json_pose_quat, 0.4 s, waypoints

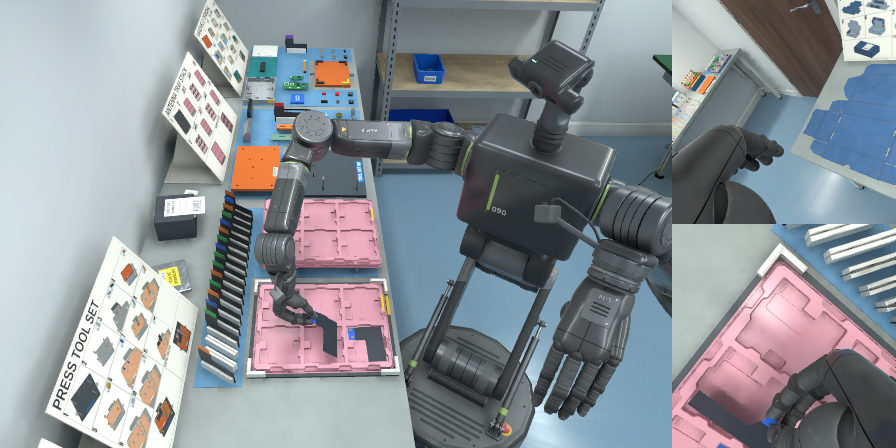R 460 -325 87, -42 62 -66, 39 -54 -75, 0, tips 15 42 124, 23 54 125, 6 53 125, -10 43 56, -22 42 51. L 607 165 487, 0 0 -100, -100 0 0, 96, tips 15 12 123, 21 -106 124, 4 -106 125, -13 -107 122, -28 -104 102. Base. Camera 1109 106 1095, -64 -37 -67, -53 85 4
{"right": {"position": [0.460, -0.325, 0.087], "rotation": [0.394, -0.869, -0.276, 0.115], "gripper": 0.000, "thumb": [0.015, 0.042, 0.124], "index": [0.023, 0.054, 0.125], "middle": [0.006, 0.053, 0.125], "ring": [-0.010, 0.043, 0.056], "little": [-0.022, 0.042, 0.051]}, "left": {"position": [0.607, 0.165, 0.487], "rotation": [0.000, 0.707, -0.707, -0.001], "gripper": 0.096, "thumb": [0.015, 0.012, 0.123], "index": [0.021, -0.106, 0.124], "middle": [0.004, -0.106, 0.125], "ring": [-0.013, -0.107, 0.122], "little": [-0.028, -0.104, 0.102]}, "base": [0.000, 0.000, 0.000]}

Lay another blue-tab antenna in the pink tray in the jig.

{"right": {"position": [0.456, -0.321, 0.077], "rotation": [0.398, -0.869, -0.271, 0.114], "thumb": [0.016, 0.054, 0.119], "index": [0.022, 0.049, 0.123], "middle": [0.006, 0.047, 0.122], "ring": [-0.011, 0.042, 0.056], "little": [-0.021, 0.041, 0.051]}}
